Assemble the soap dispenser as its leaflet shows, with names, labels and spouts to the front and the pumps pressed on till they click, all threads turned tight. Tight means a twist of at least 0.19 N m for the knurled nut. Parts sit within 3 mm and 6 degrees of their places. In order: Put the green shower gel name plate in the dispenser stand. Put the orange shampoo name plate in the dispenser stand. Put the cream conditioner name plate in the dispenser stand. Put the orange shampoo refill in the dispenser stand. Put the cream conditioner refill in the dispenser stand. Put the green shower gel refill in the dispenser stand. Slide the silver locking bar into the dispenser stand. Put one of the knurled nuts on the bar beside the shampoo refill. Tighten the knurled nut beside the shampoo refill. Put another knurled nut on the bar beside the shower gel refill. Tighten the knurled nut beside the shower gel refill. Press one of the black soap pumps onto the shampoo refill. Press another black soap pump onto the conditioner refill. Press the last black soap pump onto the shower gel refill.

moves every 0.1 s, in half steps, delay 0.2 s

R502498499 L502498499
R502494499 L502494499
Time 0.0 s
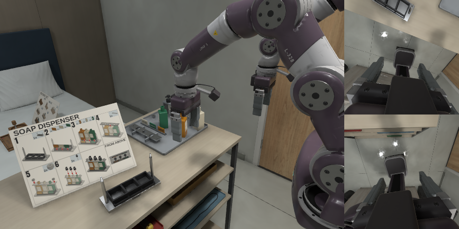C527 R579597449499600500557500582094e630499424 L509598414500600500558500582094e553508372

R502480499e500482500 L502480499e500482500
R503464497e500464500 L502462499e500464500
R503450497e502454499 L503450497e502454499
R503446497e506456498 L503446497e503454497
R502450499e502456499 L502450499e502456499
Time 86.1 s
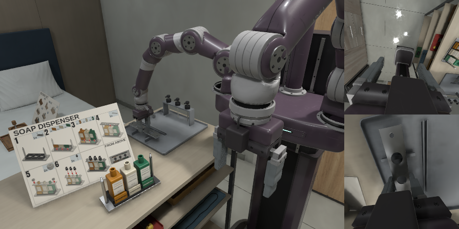C527 R456658528499600500568500573042e490543506 L532578338500600500431500573094e583489372

R501382437500476500500
R501382433499472498500
R499380434497472499500
R499380434497474499500
R498382432499474498500
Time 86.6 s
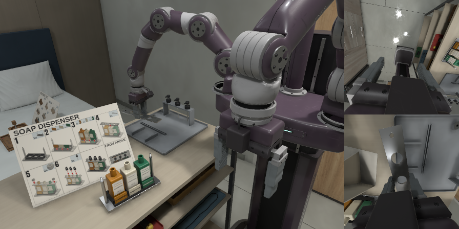C527 R455631514499600501553500585042e493521496 L533578338500600500431500573094e583489372

R500390431499472498500
R500402431499472498500
R501428433498474501500
R502458436498476501500
R503480454497482499500
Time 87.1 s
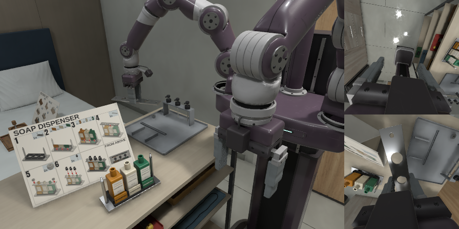C527 R455603494499600501529500596042e505499479 L533578338500600500431500573094e583489372

R503492469499488498500
R504498466500486500500
R503502449498480501500
R502514419498468501500
R503528395500460500500
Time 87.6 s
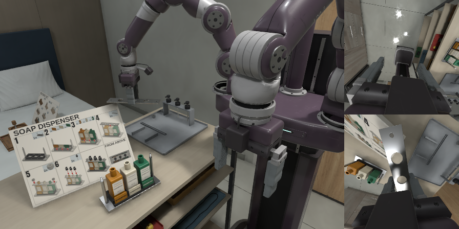C527 R455601482500600500513500599042e505497473 L532578338500600500431500573094e583489372

R502542381500454500500
R501548379498452501500
R499552380498452501500
R499552380498452501500
R500550382498454501500
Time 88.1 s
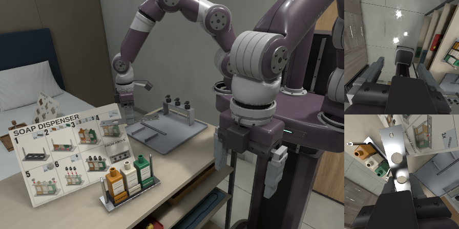C527 R455612456500600500476500597042e501501462 L532578338500600500431500573094e583489372

R500548388498456501500
R502548409498464501500
R501548433498472501500
R502544462498484501500
R500536485
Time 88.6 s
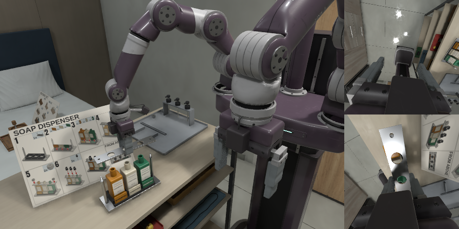C527 R454627426500600500440500580042e494515442 L532578338500600500431500573094e583489373

R501520497
R503504501499500503500
hold
hold
hold
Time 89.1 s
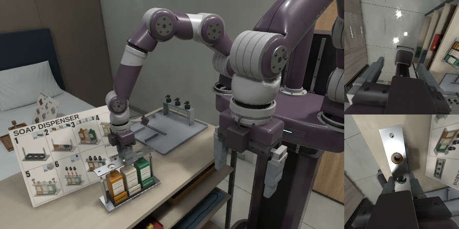C527 R454633424499600500438500579042e492519440 L532578338500600500431500573094e583488373

hold
hold
R502506499
R504514500
R504516500
R502514499
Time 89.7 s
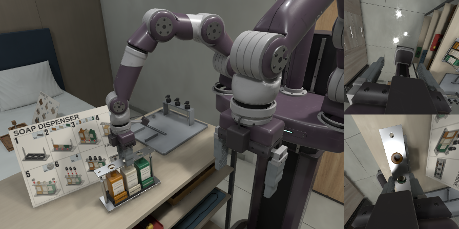C527 R454634424499600500438500579042e492519440 L533578338500600500431500573094e583489373

R502514499
R503514501
R503514501
R503514501
hold
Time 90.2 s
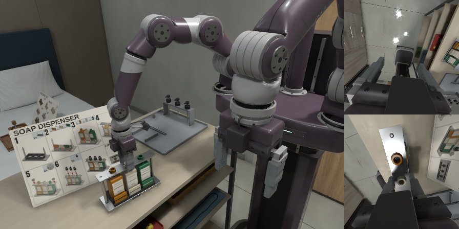C527 R454639424499600500438500579042e490523439 L533578338500600500431500573094e583489373

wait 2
R504496500
hold
R502500499
R502504499500498500514
hold
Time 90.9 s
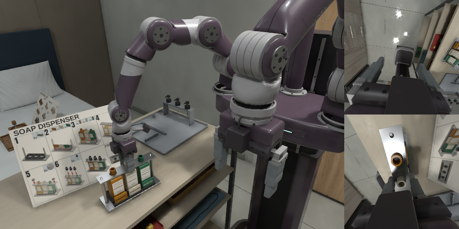C527 R454641424499600500438500579042e489525439 L533578338500600500431500573094e583489373

R503502501500500500500
R503500501
hold
hold
R503474501
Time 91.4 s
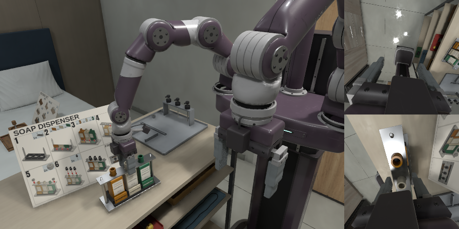C527 R454642424499600500438500578056e489526439 L533578338500600500431500573094e583489373

R503450503500500500488
R503440512500504500500
R505448528498510501500
R505464556499518503500
R507482586499526503500e497470551 Le497504499
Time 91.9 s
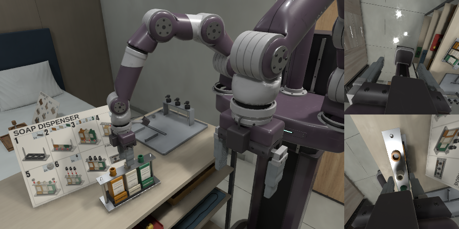C527 R454632427499600499441500580044e492518442 L533578338500600500431500573094e583489373

R510498610497534503500
R511506623498538505500
R510512627498540505500
R512518627500540504500
R510520627500540506500
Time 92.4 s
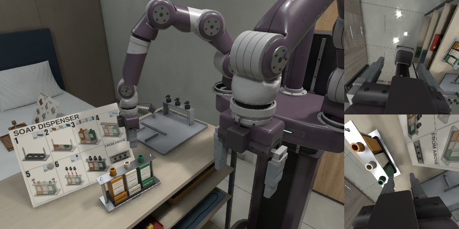C527 R456631452495600497464501593044e492513456 L532578338500600500431500573094e583489373

R513522628500542506500
R511520629502542506500
R511520629502540506500
R511522629503540507500
R513522628503540507500
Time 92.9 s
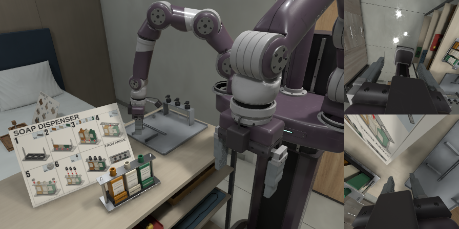C527 R457636485490599499500501600044e492516478 L533578338500600500431500573094e583489372

R511522629505540507500
R512522631504540505500
R512522631504540505500
R514522630505540507500
R514520630507540506500
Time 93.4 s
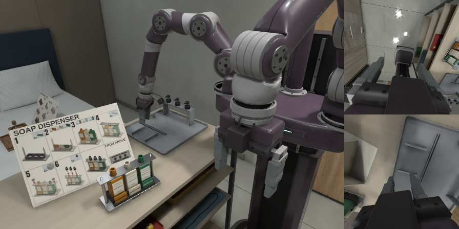C527 R460643523485599505539501592044e496525502 L533578338500600500431500573094e583489372

R512520631507540506500
R513520633507542506500
R514522630507540506500
R511520625506538504500
R511520614506536504500
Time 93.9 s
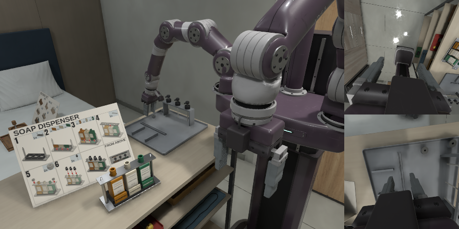C527 R462649557483598514569501572044e501538519 L533578338500600500431500573094e583489372

R511524592506530504500
R507532566505520502500
R504534537504512500500
R502532516
R501520504
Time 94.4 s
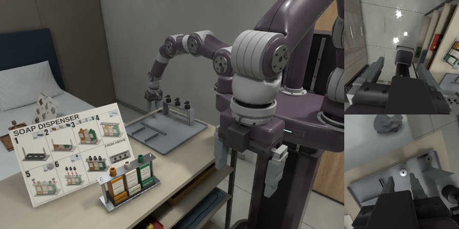C527 R464656578486597520584501555044e505554526 L533578338500600500431500573094e583489372

hold
hold
R502498499501500502500
hold
hold
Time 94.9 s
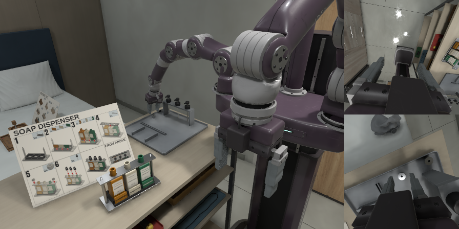C527 R464659579486597521584501554044e505557527 L533578338500600500431500573094e583489372

hold
hold
R501498497
R499498498
R499498498
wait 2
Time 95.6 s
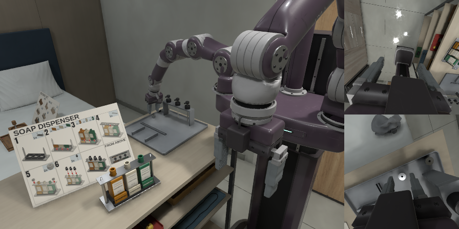C527 R464659579485597521584501554044e505557527 L533578338500600500431500573094e583489372

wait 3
R502512499
R504528499
R504534499
R502530499
R502522499
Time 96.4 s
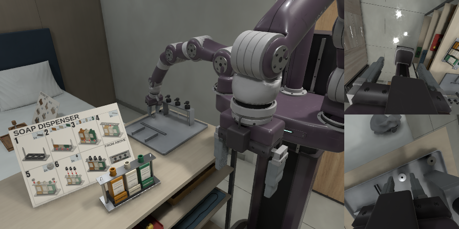C527 R464664579485597521584501554044e505562526 L533578338500600500431500573094e583489372

R502514499
R502506499
hold
R502498499
R502496499502502499460
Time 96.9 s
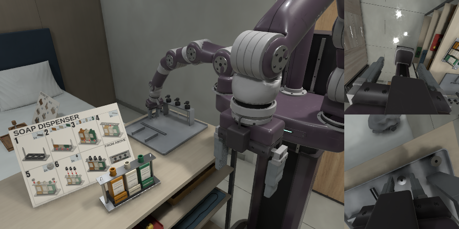C527 R464668579485597521584501554044e505566526 L533578338500600500431500573094e583489372

R502496499502502499460
R502498499500500500471
hold
R502498499
hold
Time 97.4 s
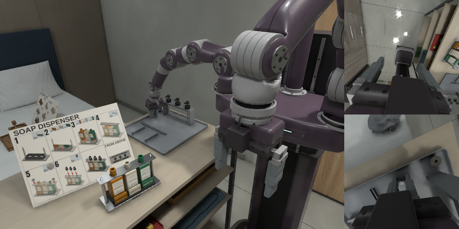C527 R464668579486597522584500554022e505566526 L533578338500600500431500573094e583489372

hold
R502478499
R500456496
R498438484500494500500
R496432463500486500500
R489434431498474501500
R482440402497462499500
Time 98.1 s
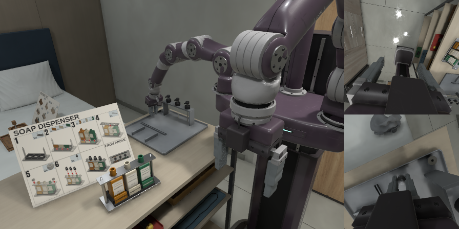C527 R463659577485596522583500556022e504553525 L533578338500600500431500573094e583489372

R479442383499456498500
R477440378497454499500
R479438377497452499500
R479440377497452499500
R478440375497452499500
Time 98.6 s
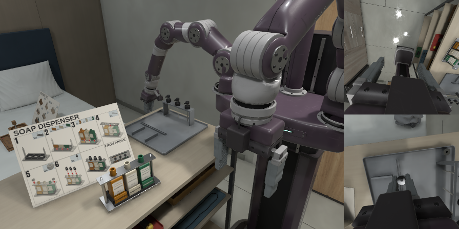C527 R459645553479596517561500579022e501533515 L533578338500600500431500573094e583489372

R478440375497452499500
R478438375498452501500
R479438377498450501500
R480438376497450499500
R480440375497452499500
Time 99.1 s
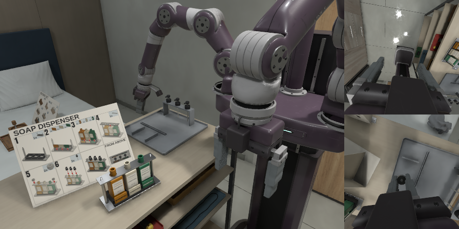C527 R452628517474596506519499598022e501513493 L533578338500600500431500573094e583489372

R479444373497452499500
R479450373498450501500
R477468369498448501500
R479490366497448499500
R478508364497448499500
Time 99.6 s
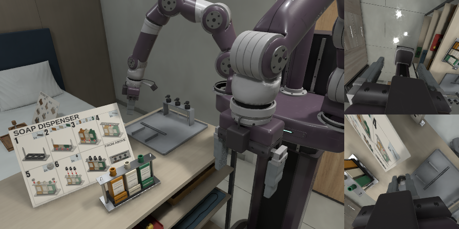C527 R446614484474597494475499597022e502504476 L533578338500600500431500573094e583489372

R478518364496446501500
R478522364496446501500
R480522364498446501500
R480520364498448501500
R479520366497448503500
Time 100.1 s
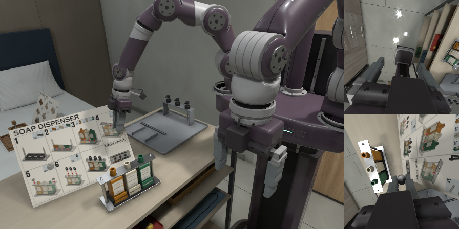C527 R440619449481597483433500574022e495511460 L532578338500600500431500573094e583489373

R481520372496450501500
R482520380496454501500
R486524402498462501500
R491530428499472503500
R497534460499482503500
